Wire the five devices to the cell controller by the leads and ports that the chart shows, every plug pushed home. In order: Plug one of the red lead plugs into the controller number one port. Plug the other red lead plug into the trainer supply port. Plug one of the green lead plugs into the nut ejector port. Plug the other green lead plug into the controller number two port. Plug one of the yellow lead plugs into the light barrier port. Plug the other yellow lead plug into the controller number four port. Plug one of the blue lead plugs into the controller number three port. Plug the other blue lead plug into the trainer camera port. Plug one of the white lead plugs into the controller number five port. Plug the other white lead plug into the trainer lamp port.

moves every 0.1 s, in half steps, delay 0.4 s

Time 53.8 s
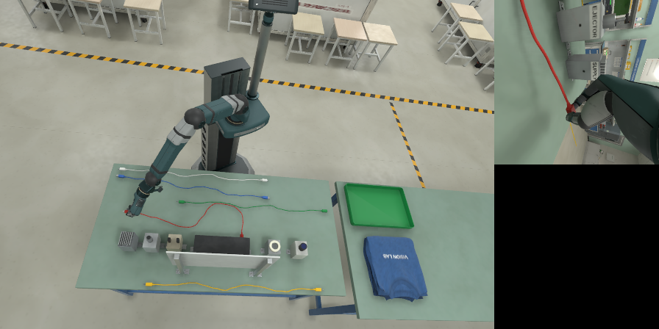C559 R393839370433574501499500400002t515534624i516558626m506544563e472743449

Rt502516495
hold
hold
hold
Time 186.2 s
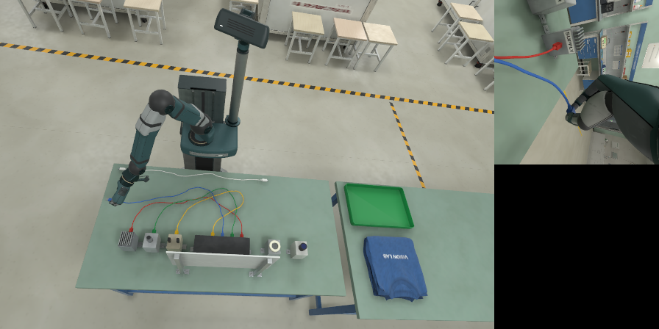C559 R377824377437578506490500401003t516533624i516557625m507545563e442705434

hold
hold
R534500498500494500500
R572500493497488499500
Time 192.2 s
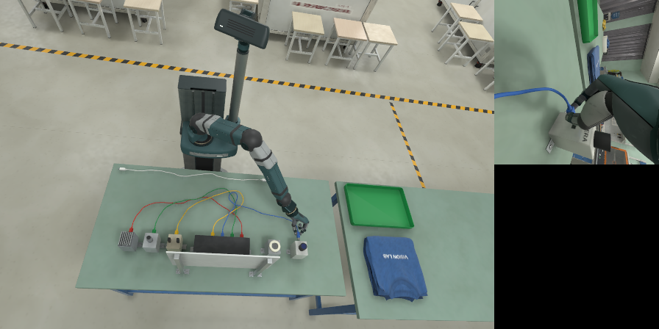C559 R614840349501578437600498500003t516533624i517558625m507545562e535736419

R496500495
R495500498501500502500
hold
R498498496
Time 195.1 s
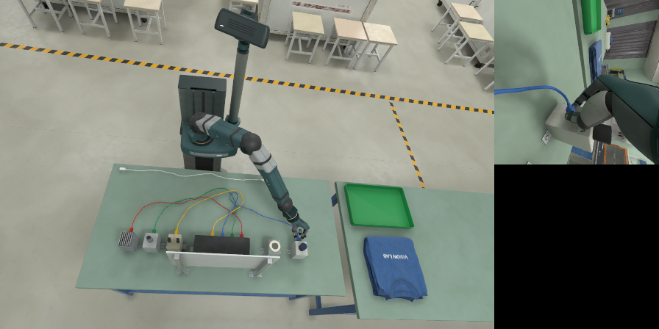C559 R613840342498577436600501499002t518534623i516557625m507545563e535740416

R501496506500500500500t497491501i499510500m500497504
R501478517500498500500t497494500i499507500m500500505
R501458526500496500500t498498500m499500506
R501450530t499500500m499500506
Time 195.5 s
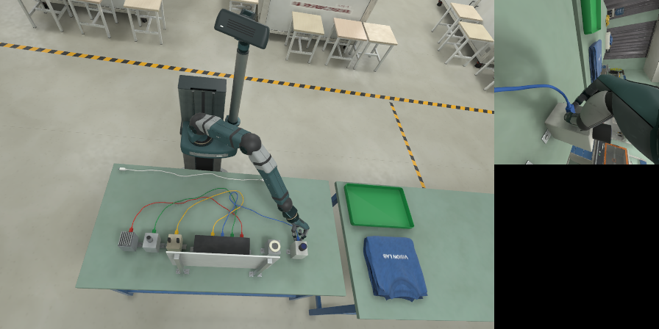C559 R613840341498577436600501499007t518531624i516561625m507545563e535739416

R499456527500498500500m500500506
R498472514500498500500i500499500m500499503
R498486505m500500502
Rm500500501
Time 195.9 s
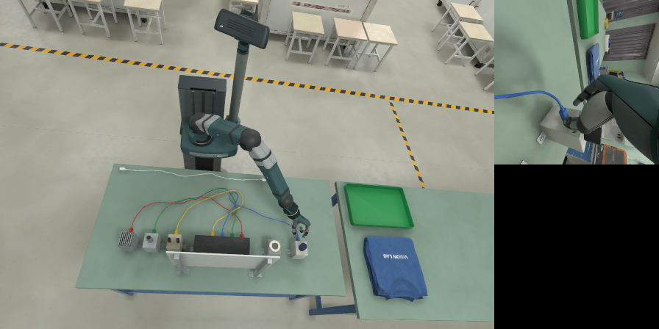C559 R614834346500577436600501501018t516524624i515570625m506544569e534735419

hold
hold
R481492498506510495500
R463482495514520487500
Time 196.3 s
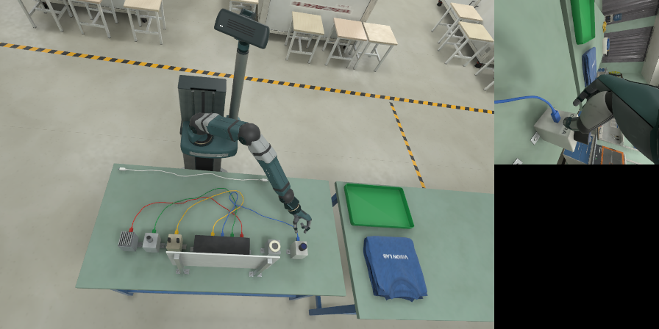C559 R614828349500577436600501502017t515524624i515569625m506543573e532729422

R447472494519530480500
R438468493523534478500
R432468492525536478500
R432468492524538476500
R431468490524538476500
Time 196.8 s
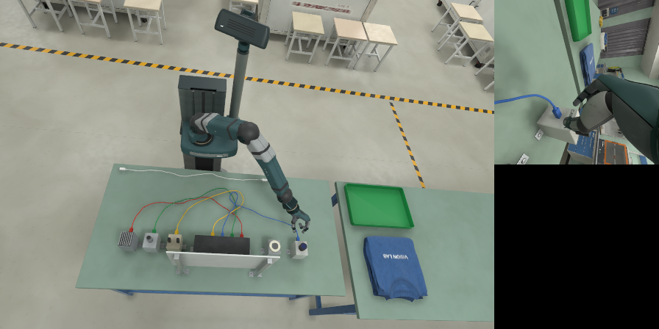C559 R608826349499581442599495491017t515524624i515569625m506543574e528724422

R431468490524538476500
R430468491523538474500
R430468491521538475500
R430470491521538475500
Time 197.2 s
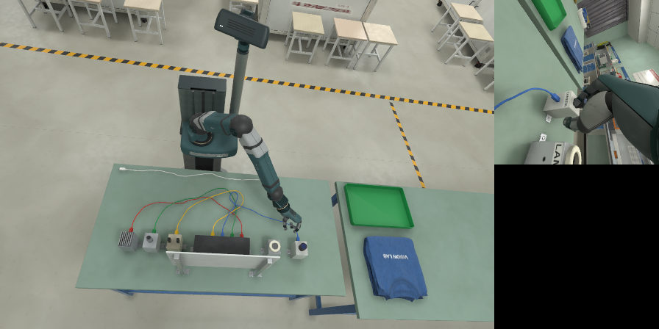C559 R596820348501590456592482466017t515524624i515569625m506543574e521717424

R431470490521538473500
R434472491517536475500
R439476491516532477500
R448480493513528481500
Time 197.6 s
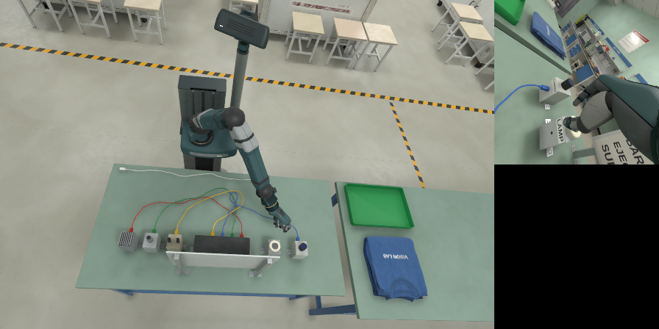C559 R581813347509595471574474437017t515524624i515569625m506543574e512709426

R461484496511520486500
R479492497506512493500
R492498497
hold
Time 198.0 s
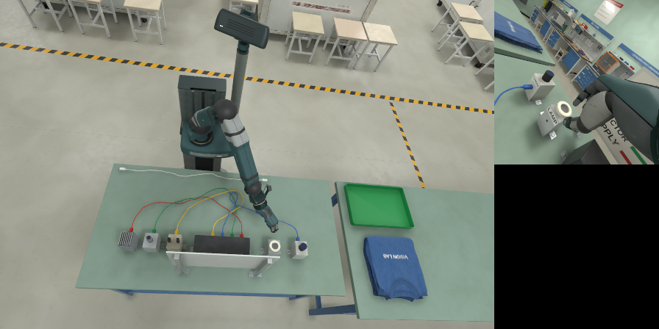C559 R568807346521596481548473417017t515524624i515569625m506543574e503704430

hold
hold
B494500503
B483500509
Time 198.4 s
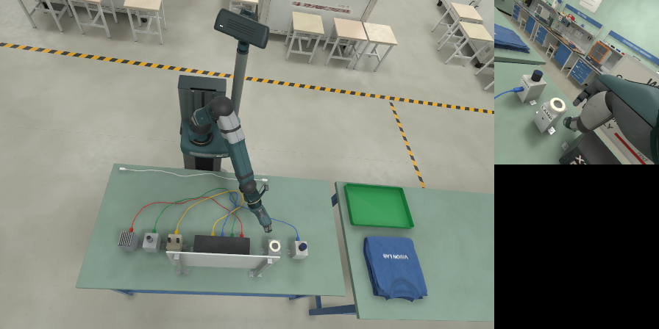C559 R563805345526595483537474411017t515524624i515569625m506543574e500702431

B471500517
B460499524
R499498503500500500500 B451499529
R501498502 B444498531
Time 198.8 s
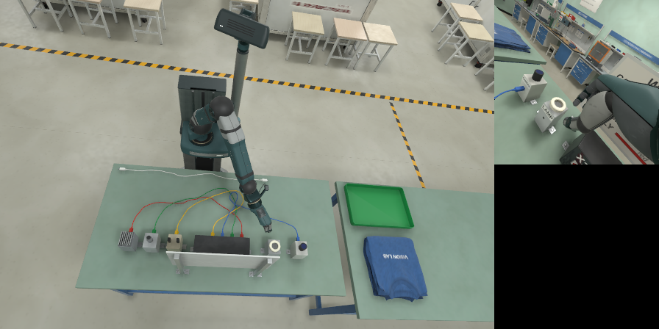C559 R563806347526595484538474411017t515524624i515569625m506543574e501702432

B439498534
B436498535
B436498535
R498500501 B438498534
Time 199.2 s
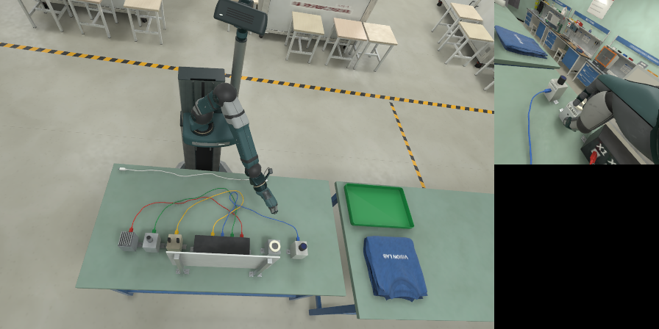C559 R572805373527595486544474414017t515524624i515569625m506543574e503702450

B443498531
B450499527
B459499522
B470499517
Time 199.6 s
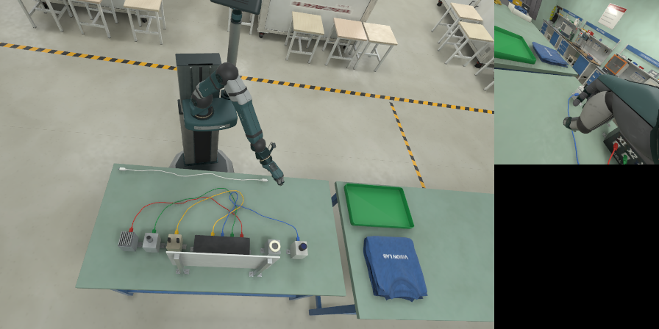C559 R583805417529595489555474420017t515524624i515569625m506543574e504702488

R499502496 B481500510
hold
hold
hold
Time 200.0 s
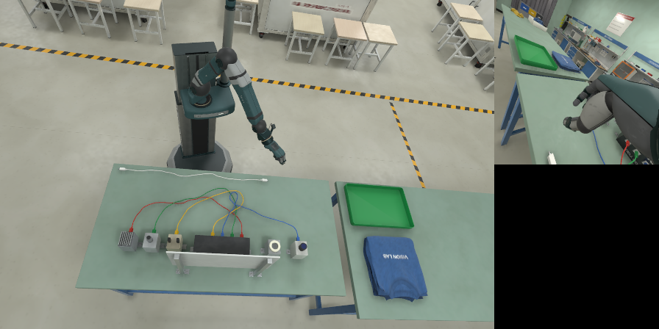C559 R586805441529595491560474424017t515524624i515569625m506543574e503702505

hold
hold
hold
R498502498502502500500
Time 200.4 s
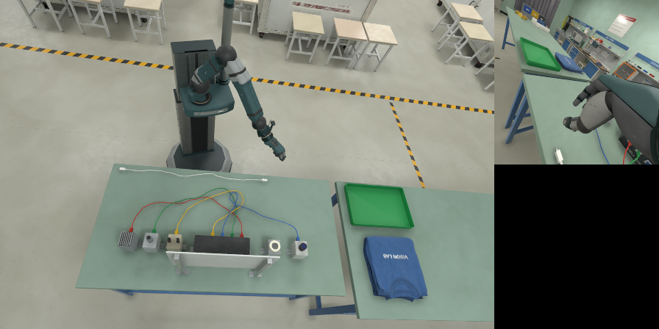C559 R586805445529595491560474425017t515524624i515569625m506543574e502702511

R487516494505510495500
R474532488510518488500
R462544479517528481500
R454550477521534479500
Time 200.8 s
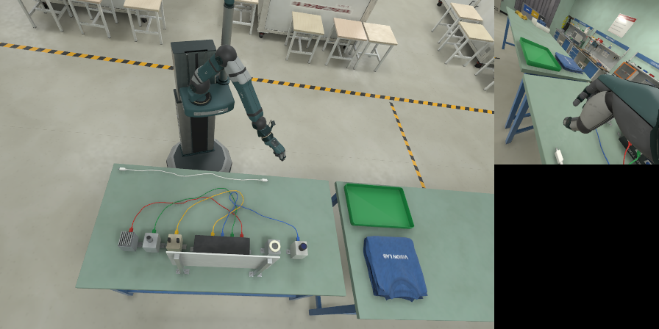C559 R586805445529595491560474425017t515524624i515569625m506543574e503702511

R450552475521536477500
R448554476521536477500
R448554476521536477500
R448556476520536475500
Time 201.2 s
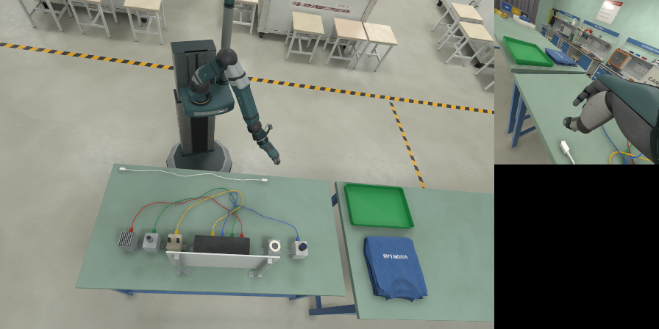C559 R580813442538592496545477413017t515524624i515569625m506543574e503704507

R450560477518534475500
R454560479517530479500
R463550483512524484500
R474538488508518487500
